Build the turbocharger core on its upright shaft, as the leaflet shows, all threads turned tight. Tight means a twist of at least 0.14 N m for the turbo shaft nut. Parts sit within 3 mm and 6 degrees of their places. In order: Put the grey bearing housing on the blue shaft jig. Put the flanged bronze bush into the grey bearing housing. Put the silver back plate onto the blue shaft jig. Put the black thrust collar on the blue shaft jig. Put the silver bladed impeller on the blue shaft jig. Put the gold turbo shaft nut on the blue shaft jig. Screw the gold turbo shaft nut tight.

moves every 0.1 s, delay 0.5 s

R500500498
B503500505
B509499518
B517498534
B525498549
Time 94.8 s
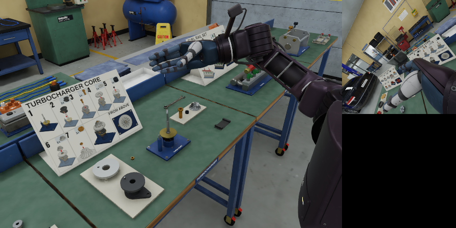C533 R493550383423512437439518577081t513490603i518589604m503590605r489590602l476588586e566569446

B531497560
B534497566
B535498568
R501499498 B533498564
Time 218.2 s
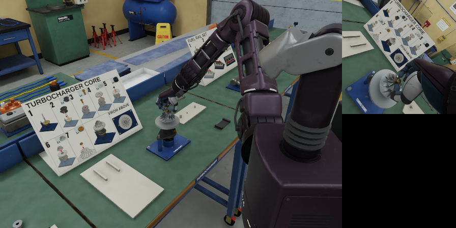C533 R489635469500600501404499527011t514523590i515556592m505537562r492534555l482533550e544541437

R498500497499453500500
R499500498499470500500
R501499499500489500500
hold
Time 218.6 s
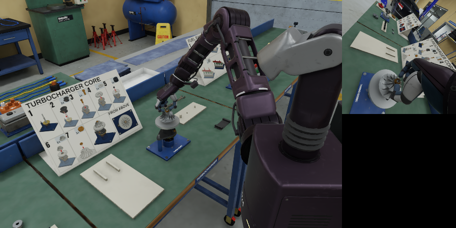C533 R489635469500600501415500448011t514523590i515556592m505537562r492534555l482533550e533550442

hold
hold
hold
Rt500503501i500496500
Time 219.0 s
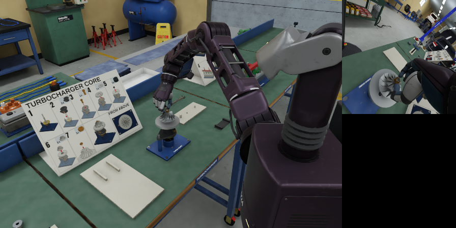C533 R488635469500600500456500410011t514523590i515556592m505537562r492534555l482533550e526556444

Rt500504501i500495500
Ri501495500
Rt501503500i501494500
Ri500499499m500500501
Rt500502499
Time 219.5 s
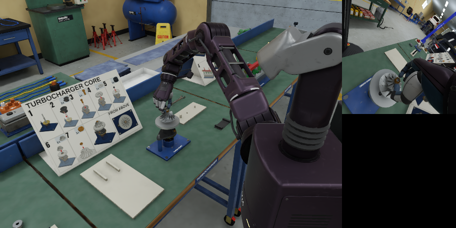C533 R489635469500600500456500410011t514523590i515556592m505537562r492534555l482533550e526556444

Rt500498499i500497498
Rt500503498i501492497m500500498r500500499l500500499
Rt501507496i502488495m500500497r500500497l500500498
Rt501509495i502487493l501500498
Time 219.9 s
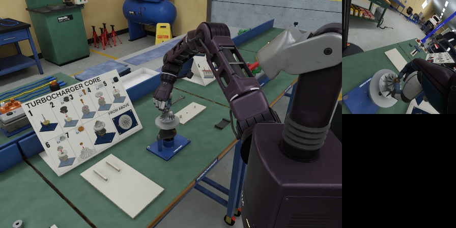C533 R488635469500600500456500410004t514527591i515551593m505537562r492534555l482533550e526556444

Rt501510495i503487493m500500497l501500498
R502500500500511500500r500500498l501501498
R502501500500526500500m500500497r500500498
R500501501500541500500r500500498l500500498e512481491
R500501501500551500500m500500497r500500498l500500498
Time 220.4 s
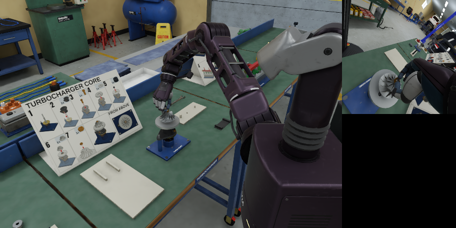C533 R488635469500600500456500410003t515528590i515550592m505537560r492534553l482533548e526556444

R501501501500556500500
R501501500500556500500m500500498r500500498l500500498
R501500500500555500500e517480485
R501500500500553500500i502489494m500501498r500501498l500501499
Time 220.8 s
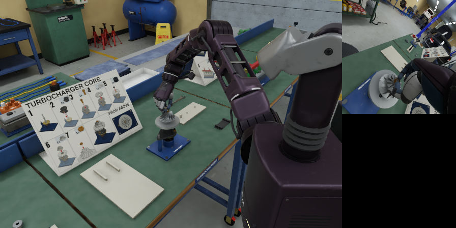C533 R489635469500600500435500424003t514528590i515549592m505537557r492534551l482534546e530551442

R502501500500547500500
R503502497499539499500e560524523
R502502496499534499500e544529523
R500501496500535500500e519524517
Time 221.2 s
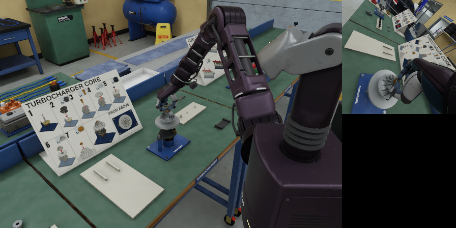C533 R489635469500600500400500495003t514527590i515548592m505537554r492534549l482534544e537541435

R499501496501544500500e498518514
R499501496501552500500t503511494i498488494r500501499l500500499e479514512
R499501496501556500500e464508508
R499501497500557500500e453500499
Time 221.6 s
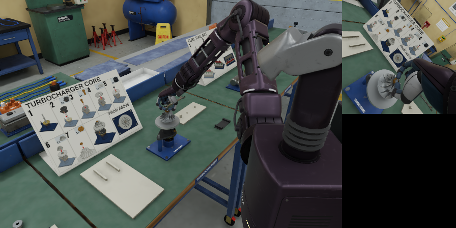C533 R490635470500600499418501557003t514528590i520548591m505538553r492535548l482535543e557546441

R499501498500557500500i503489494e444492488
R498501498500556500500e442492483
R498501498501556500500e446497482
R498501498501556500500e450503482
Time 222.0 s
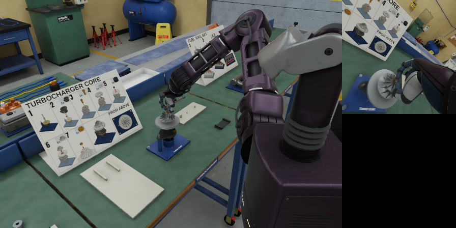C533 R490634469500600500472500596003t514528590i517549592m505538553r492535547l482535543e550551445

R497501499501556500500e456509486
R497501499501553501500e464514491
R497501500500545501500e468513489
R497501501500535501500e469510485
